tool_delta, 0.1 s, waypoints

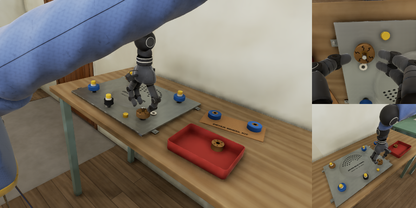R -27 405 791, 2 100 1, -66 0 75, 58, tips 0 -41 167, 15 40 169, -15 40 169. Base. Camera 466, 3 45 89, 100 -6 0

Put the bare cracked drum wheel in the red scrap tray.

R500500527499501500501t500500500i500500500m500500500 B500500500
